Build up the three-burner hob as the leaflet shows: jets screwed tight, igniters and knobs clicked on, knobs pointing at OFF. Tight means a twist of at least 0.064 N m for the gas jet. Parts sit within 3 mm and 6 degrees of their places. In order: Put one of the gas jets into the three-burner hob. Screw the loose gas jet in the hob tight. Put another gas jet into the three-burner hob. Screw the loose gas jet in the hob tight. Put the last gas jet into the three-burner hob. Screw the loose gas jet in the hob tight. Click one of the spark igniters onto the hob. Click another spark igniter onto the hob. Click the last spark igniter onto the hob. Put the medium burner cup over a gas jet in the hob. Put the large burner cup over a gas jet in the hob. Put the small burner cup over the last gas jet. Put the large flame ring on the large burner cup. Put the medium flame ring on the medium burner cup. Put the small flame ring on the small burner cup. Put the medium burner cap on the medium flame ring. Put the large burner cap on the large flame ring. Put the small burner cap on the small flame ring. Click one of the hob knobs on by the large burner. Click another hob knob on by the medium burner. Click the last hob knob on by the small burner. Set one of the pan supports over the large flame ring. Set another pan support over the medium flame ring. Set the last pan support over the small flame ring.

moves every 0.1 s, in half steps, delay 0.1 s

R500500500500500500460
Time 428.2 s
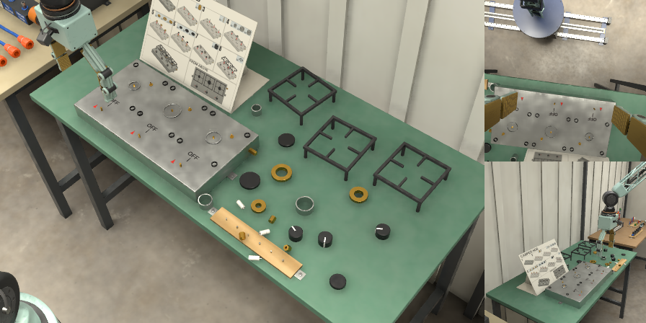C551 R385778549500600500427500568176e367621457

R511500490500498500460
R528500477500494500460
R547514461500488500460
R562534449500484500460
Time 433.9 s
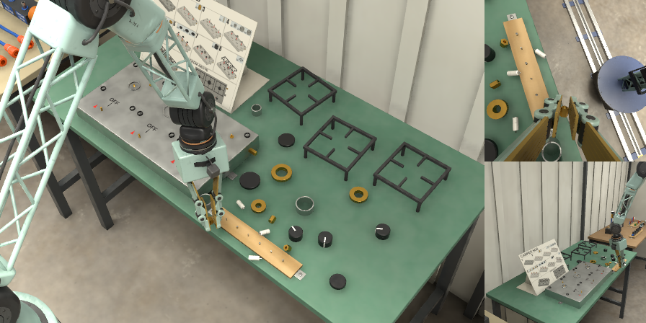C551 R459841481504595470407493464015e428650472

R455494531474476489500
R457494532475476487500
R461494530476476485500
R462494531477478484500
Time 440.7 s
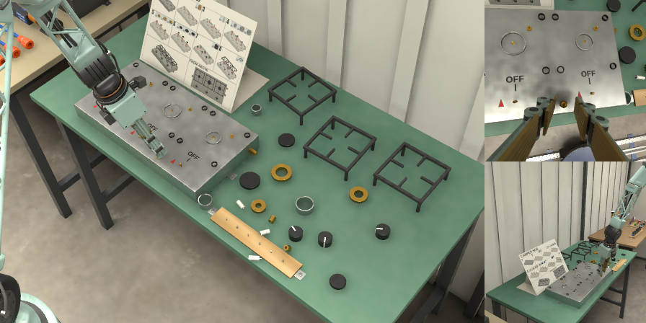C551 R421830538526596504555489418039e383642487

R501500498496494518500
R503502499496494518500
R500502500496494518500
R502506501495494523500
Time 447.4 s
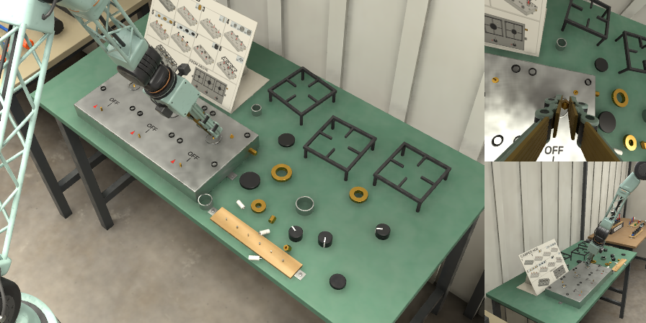C551 R461832553544589514569477432014e401652492

R500498500516498505500
R498498499516498505500
R497500501514500508500
R498500499512500512500
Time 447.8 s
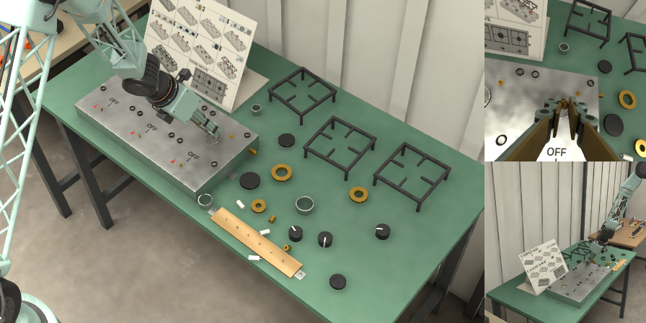C551 R460832553541588525570487430014e404650489

R500498500512500512500
R501498498512502512500
R498504499508500510500
R498510499
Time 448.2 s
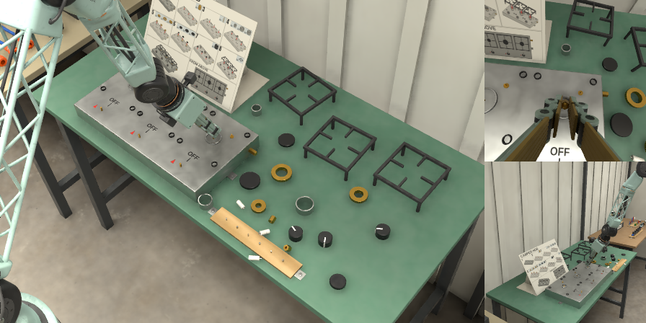C551 R460832553534589531570498429014e408649485

R500510500
hold
hold
hold
R500500500500500500517
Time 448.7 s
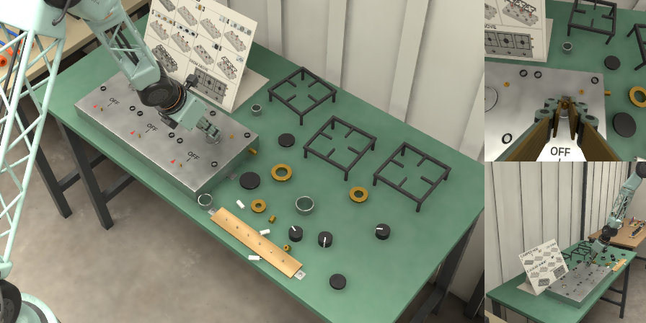C551 R460833552533589532571500429014e409649485

hold
hold
hold
hold
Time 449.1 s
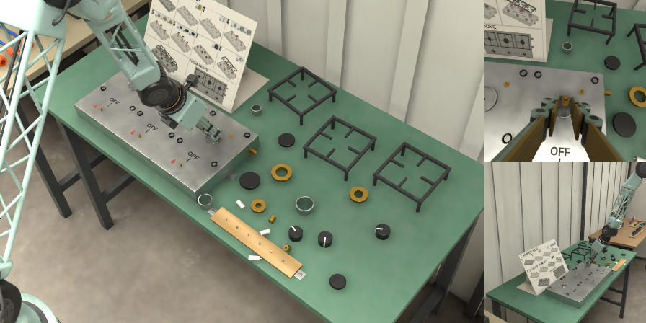C551 R460833552533589532571500429030e409649485

hold
R500496500500500500504
R502482501498500496500
R502472504495500492500
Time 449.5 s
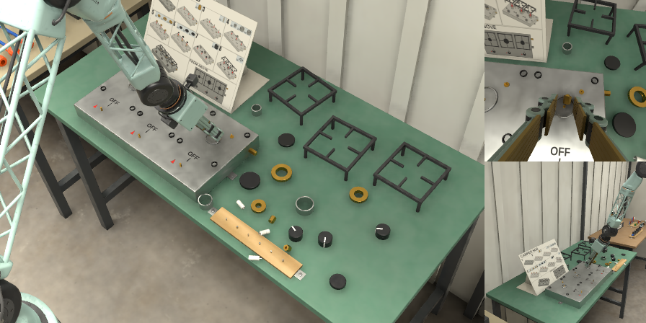C551 R460833552533589532571499429035e409649485

R502480504492500490500
R502496501489500491500
R500500500487500490500
R501498498486500489500
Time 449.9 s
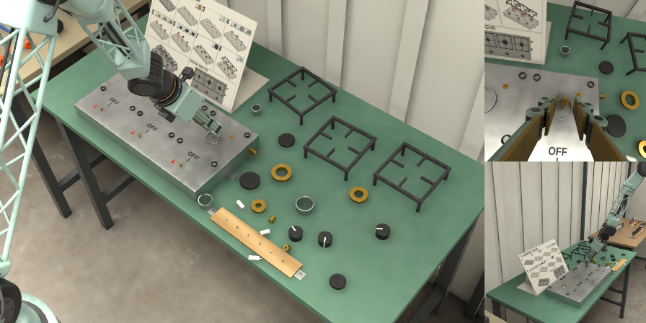C551 R461829553538588527571491430035e405648485

R503498499485502491500
R503502499484502495500
R500500500485504498500
R502500501485504498500
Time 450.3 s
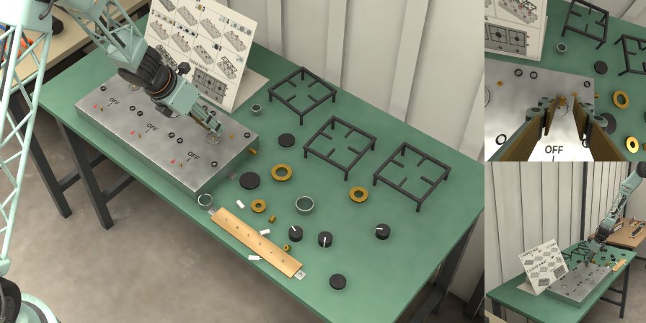C551 R461829553543589517569480431035e401649489

R500500500483502501500
R501502498484504507500
R503502499487504511500
R500502500487504513500
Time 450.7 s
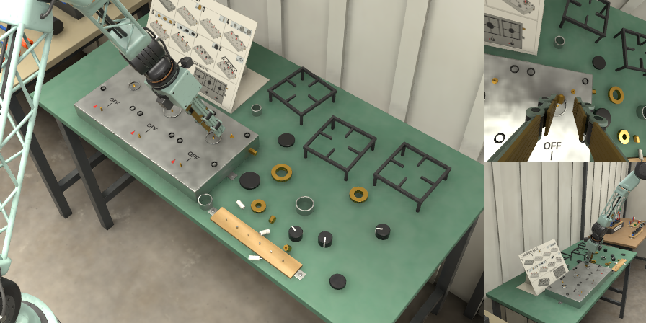C551 R461829553541591506568474432035e401651492

R499502502489504519500
R500504500491506523500
R500504500496504526500
R500504500500504531500
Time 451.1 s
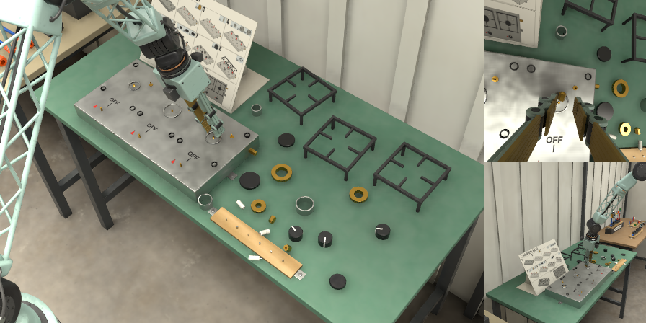C551 R461830553528596497569478431035e405654492

R500502500502504534500
R502504501505502534500
R502506501508502529500
R502506501507502519500
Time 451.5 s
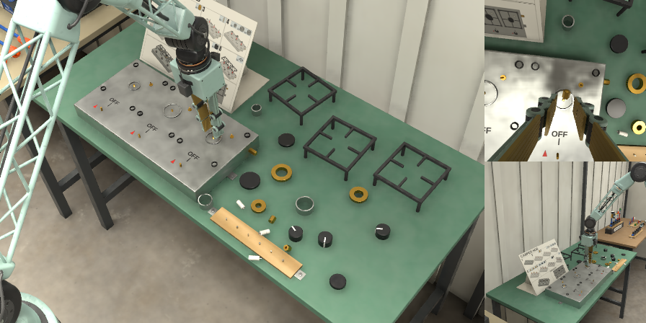C551 R461830553506600498571494430035e414656490

hold
hold
R499500497500500500500
hold
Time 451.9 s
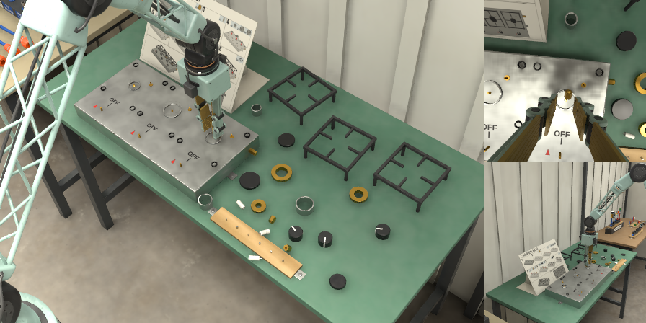C551 R461831553500600500571500429035e418657489

R502498501502500497503
R505494503507502485500
R507492504512504477500
R504494505513504475500
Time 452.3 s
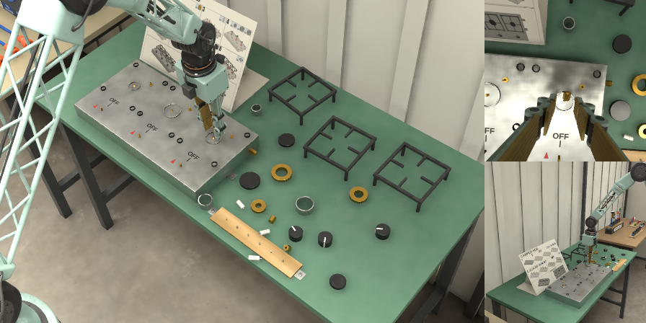C551 R462830554506600503570498429038e417656488

R504498505513504475500
R504500505512504477500
R504502505509504482500
R504504505507502485500
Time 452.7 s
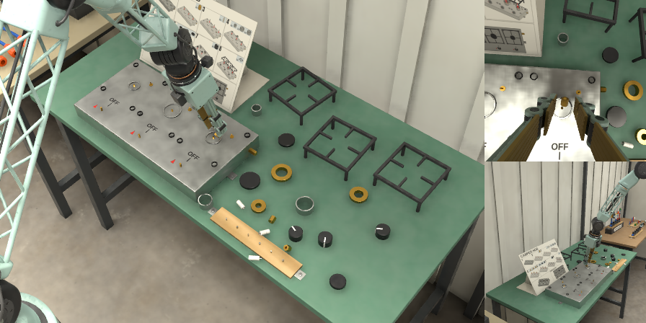C551 R463830555523597512567494426038e410651486

R505504503506502487500
R503502502506502490500
hold
R499500502
